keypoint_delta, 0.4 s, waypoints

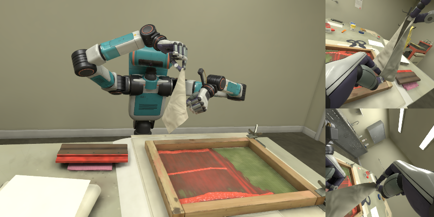R 87 158 918, 24 77 -59, 76 -53 -37, 0, tips 13 44 121, 18 55 121, 7 33 70, -8 28 64, -17 31 56. L 115 325 946, -84 53 -13, -16 0 99, 0, tips 11 -41 121, 18 -47 118, 6 -33 71, -8 -29 64, -17 -31 57. Camera 504, 3 34 94, 100 -10 0

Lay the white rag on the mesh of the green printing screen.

R498503482500512519505507512t504513495i502485494m500500500r500500499l500500501 L511487504519525497523526488t511458471i508534473m500500499r500501499l500500501
